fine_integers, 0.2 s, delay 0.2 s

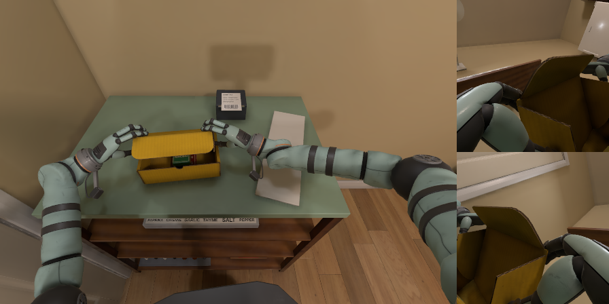R 538 -17 130, 50 76 -41, 6 44 89, 56, tips 12 5 105, 18 74 105, 3 74 105. L 535 179 132, 52 -75 -41, -7 44 -90, 57, tips 12 -5 104, 18 -74 106, 3 -74 105. Base. Camera 121 -10 542, 65 -9 -76, -12 -99 1
53829,-1746,13032,4506,23003,14031,5618,1245,499,10453,1767,7392,10547,338,7363,10526,53548,17945,13208,-4804,22860,-13948,5655,1236,-488,10435,1759,-7401,10560,311,-7407,10526,0,0,0

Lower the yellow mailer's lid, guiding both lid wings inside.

53851,-1739,12959,4518,23021,14045,5574,1415,542,10436,1797,7270,10446,340,7380,10529,53543,18469,13339,-4811,22887,-13982,7558,1467,794,10375,1762,-8364,10564,311,-8482,10527,8,9,4
